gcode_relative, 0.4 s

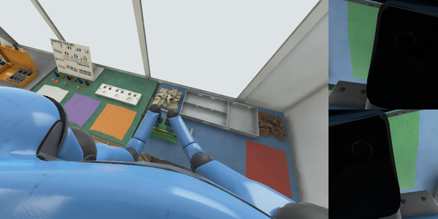R 448 75 13, 0 0 -100, 100 -3 0, 0. L 452 188 14, 0 0 -100, -100 3 0, 0. Base. Camera 95 20 896, 49 15 -86, 29 -96 0

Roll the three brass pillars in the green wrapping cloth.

T1 G91 G1 X2.6 Y0.4 Z-1.0
T2 G91 G1 X1.7 Y-0.6 Z-1.3
